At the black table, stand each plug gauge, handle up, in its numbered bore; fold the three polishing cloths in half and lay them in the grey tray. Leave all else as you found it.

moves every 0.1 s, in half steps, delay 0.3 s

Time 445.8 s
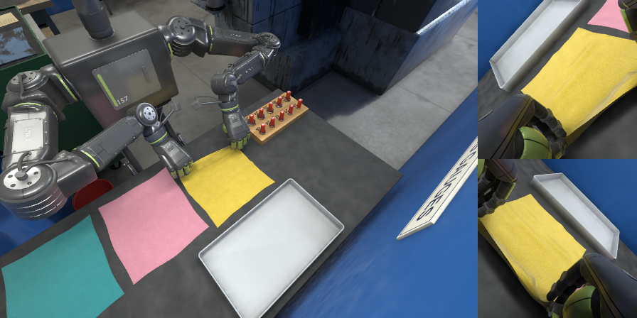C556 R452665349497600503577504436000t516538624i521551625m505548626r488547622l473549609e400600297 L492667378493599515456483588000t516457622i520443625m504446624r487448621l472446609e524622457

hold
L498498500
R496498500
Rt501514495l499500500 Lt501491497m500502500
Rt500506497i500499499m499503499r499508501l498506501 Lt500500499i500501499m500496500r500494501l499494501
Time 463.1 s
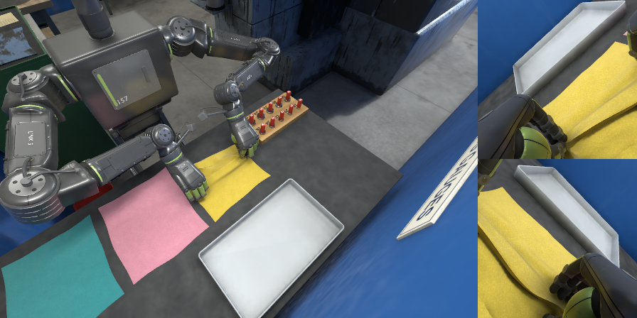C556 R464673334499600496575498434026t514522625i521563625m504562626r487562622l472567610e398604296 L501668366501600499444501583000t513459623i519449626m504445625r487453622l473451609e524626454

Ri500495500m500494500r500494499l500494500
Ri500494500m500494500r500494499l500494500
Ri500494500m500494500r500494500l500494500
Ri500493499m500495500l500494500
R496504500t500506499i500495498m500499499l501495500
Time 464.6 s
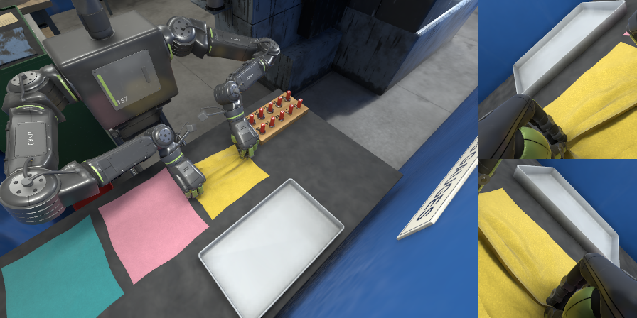C556 R464674334499600496575498434000t515530624i520545624m505545625r487547622l473549610e398604296 L501668366501600499444501583000t513459623i519449626m504445625r487453622l473451609e524626454

hold
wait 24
R498500498 L498496500
R498498498
R498494498500502500500 L498494500
R498490498 L498492502
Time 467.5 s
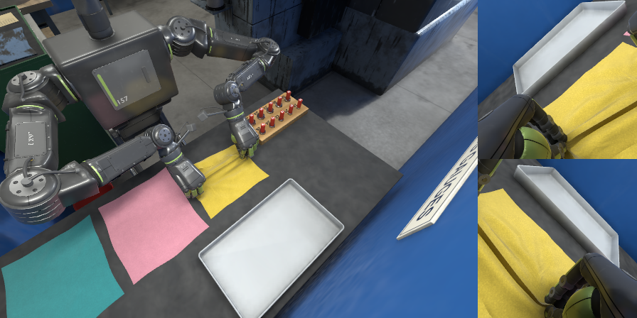C556 R464674334499600496575498434000t515532624i523545624m505546625r487547622l473549610e398604296 L501668366501600499444501583000t513459623i519449626m504445625r487453622l473451609e524626454

R498486500t502517495 L498490502
R498482500 L498490500
R498482498 L498490500
R498484498t502517494 L498490500
R498484498500502500500 L498490500
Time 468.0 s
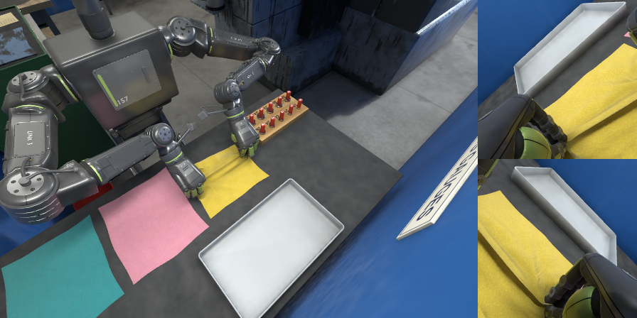C556 R464671334499600496574498433000t515533624i523546624m505546625r487547622l473549610e398603296 L502667366500600499444501583000t513459623i519449626m504445625r487453622l473451609e524625454

R498482498 L498490500
R498482498 L496490500
R498484498502500498500 L496490502
R498484498 L498492502
R498484498500502500500 L498492500
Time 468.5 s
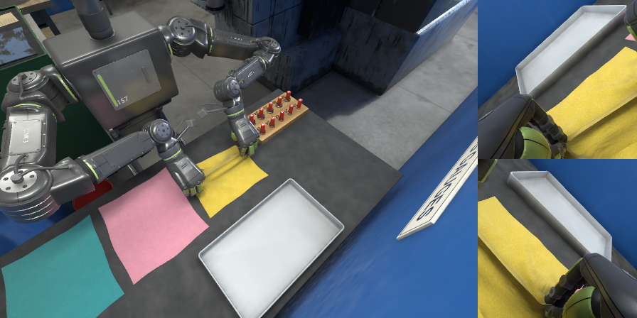C556 R464667333499600496574498432000t515533624i523546624m505546625r487547622l473549610e398600296 L502665366501600499444501583000t513459623i519449626m504445625r487453622l473451609e524625454

R498486500 L498492500
R498488500 L498492500
R498490500
L498494500
R498496498
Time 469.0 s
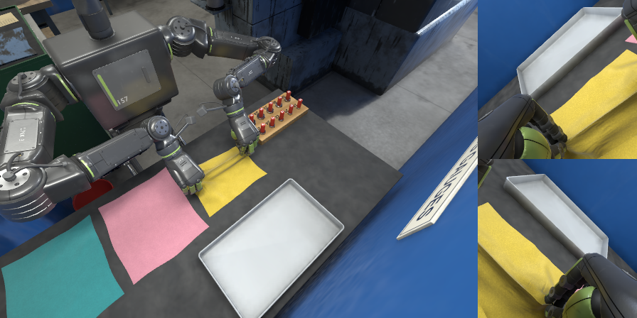C556 R465664333500600497573498432000t515533624i523546624m505546625r487547622l473549610e397598295 L501663366500600499444501583000t513459623i519449626m504445625r487453622l473451609e525624454

hold
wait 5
R496496500 L498496500
R496492500 L498492500
R498488500 L498488500
R498484500 L498484500
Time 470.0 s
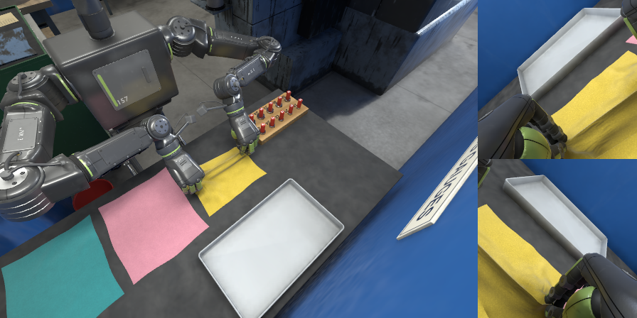C556 R465663333500600497573498432000t515533624i523546624m505546625r487547622l473549610e397597295 L502662366500600499444501583000t513459623i519449626m504445625r487453622l473451609e525624453

R498480498 L498480498
R498476496500500498500 L498476498500500498500
R498472496 L498474496
R498470498 L498470496498500498500
R498468496498500498500 L498468496
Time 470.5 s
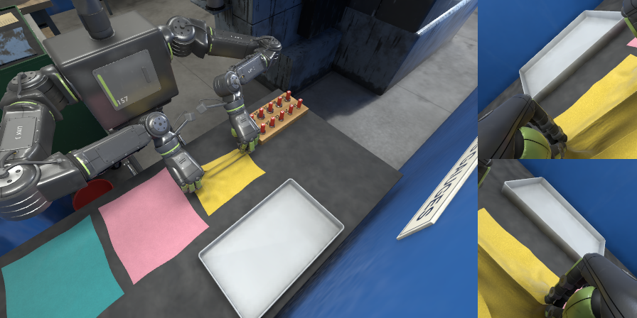C556 R465659332500600497573498432000t515533624i523546624m505546625r487547622l473549610e396595295 L502659366501600499444501583000t513459623i519449626m504445625r487453622l473451609e525623453

R498468496 L498468496
R500470494 L498470496
R502470492 L500470494498500498500
R502470490 L502470492
R502472488498500498500 L502470490
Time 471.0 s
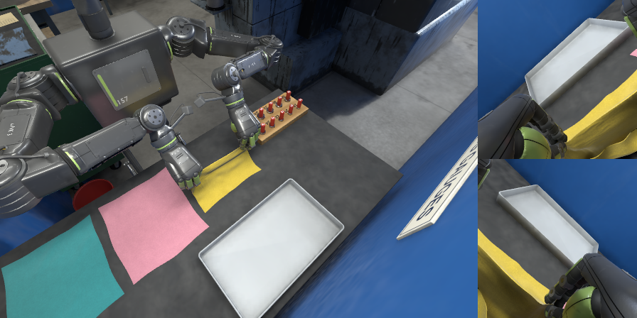C556 R465652331501600496573497432000t515533624i523546624m505546625r487547622l473549610e394591295 L502652365502600498444503583000t513459623i519449626m504445625r487453622l473451609e526621450

R502472486 L502472486
R504474486 L502474484498500500500
R507476482 L504476484
R507478480498500498500 L506476484498500498500
R507480480 L507478482
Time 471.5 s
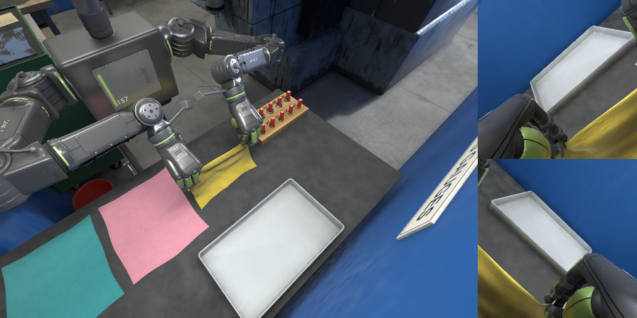C556 R467644328502600495573495432000t515533624i523546624m505546625r487547622l473549610e392586295 L503644362503600497444504583000t513459623i519449626m504445625r487453622l473451609e527618446

R507480478 L507480480498500498500
R507482478 L507480478
R509482478498500498500 L507482478
R507484480 L507484480
R505486482 L504486484498500498500
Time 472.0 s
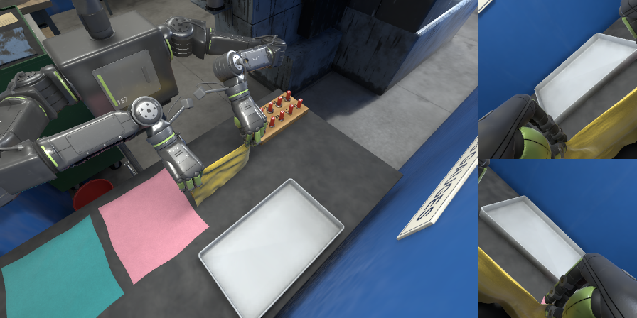C556 R469639323502600495573495432000t515533624i523546624m505546625r487547622l473549610e390584295 L505639357503600496444506583000t513459623i519449626m504445625r487453622l473451609e528617441

R504488486 L502488488
R502492490 L502490490e502492494
R500494494 L502492494
R500496496 L500494496
hold
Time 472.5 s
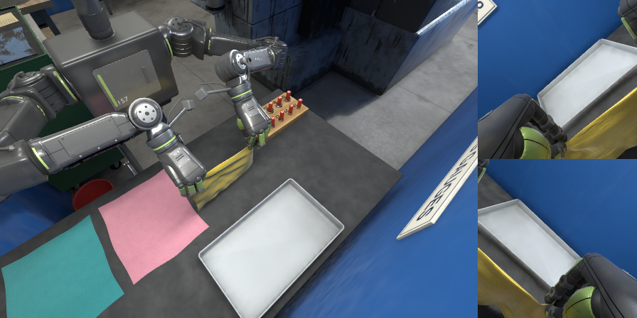C556 R472635318503600494573493432000t515533624i523546624m505546625r487547622l473549610e388583294 L508635352504600495444507582000t513459623i519449626m504445625r487453622l473451609e528616436

hold
hold
hold
hold
hold
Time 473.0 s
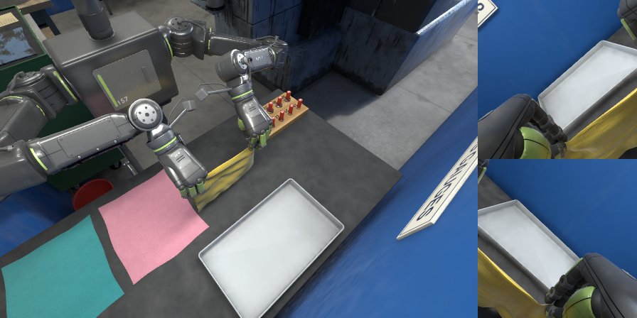C556 R472635317503600494573493432000t515533624i523546624m505546625r487547622l473549610e388583294 L508634350504600495444507583000t513459623i519449626m504445625r487453622l473451609e528615436

hold
hold
hold
hold
hold
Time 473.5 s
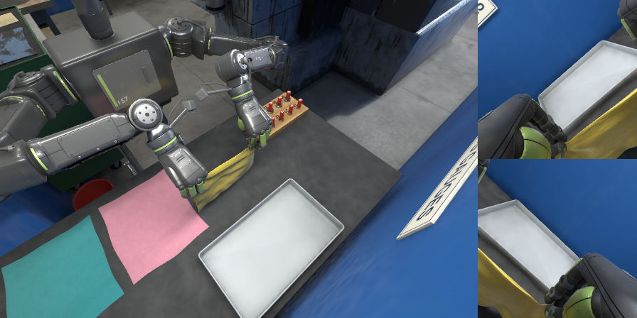C556 R472635317503600494573493432000t515533624i523546624m505546625r487547622l473549610e388583294 L508634350504600495444507583000t513459623i519449626m504445625r487453622l473451609e528615436

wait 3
R498498498 L498498498
R500498496498500498500 L500500496
R502500492 L504502494
R504502490 L506502490498500500500
R506504486 L506502486
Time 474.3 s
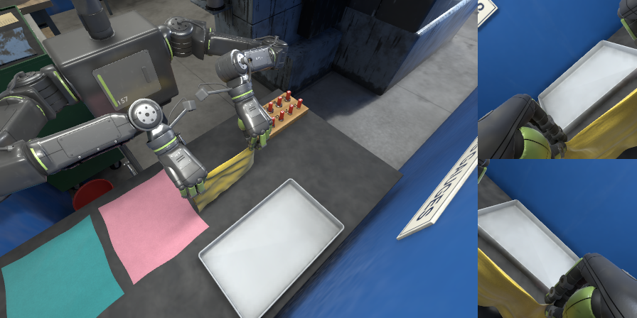C556 R472635317503600494573493432000t515533624i523546624m505546625r487547622l473549610e388583294 L508634350504600495444507582000t513459623i519449626m504445625r487453622l473451609e528615436

R509504482 L509504482498500498500
R511504478498500498500 L513504478
R515506474 L515506476498500498500
R517508472498500498500 L517506474
R517508472 L519506473498500498500
